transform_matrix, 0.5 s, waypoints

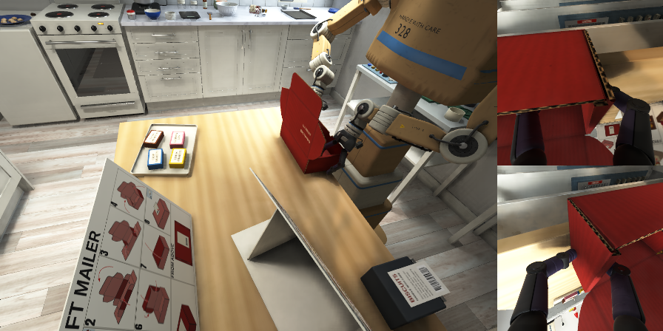R 357 -123 873, 48 40 -78, 0 89 46, 10, tips 0 -12 143, 0 14 145. L 365 112 862, 48 9 -87, 1 99 11, 59, tips 0 38 146, 0 -37 146. Base. Camera 859 628 1465, -25 -67 -70, -96 28 6
right matrix: -0.877 -0.004 0.481 0.357 0.216 0.890 0.402 -0.123 -0.430 0.456 -0.779 0.873; gripper: 0.010; thumb: 0.000 -0.012 0.143; index: 0.000 0.014 0.145
left matrix: -0.879 0.006 0.477 0.365 0.055 0.994 0.090 0.112 -0.474 0.106 -0.874 0.862; gripper: 0.059; thumb: 0.000 0.038 0.146; index: 0.000 -0.037 0.146
base: 0.000 0.000 0.000

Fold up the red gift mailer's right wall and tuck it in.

right matrix: -0.874 -0.001 0.486 0.357 0.078 0.987 0.141 -0.121 -0.480 0.161 -0.862 0.871; gripper: 0.000; thumb: 0.000 -0.001 0.139; index: 0.000 -0.006 0.134
left matrix: -0.883 0.010 0.469 0.364 0.072 0.991 0.115 0.113 -0.464 0.136 -0.875 0.852; gripper: 0.083; index: 0.000 -0.061 0.147
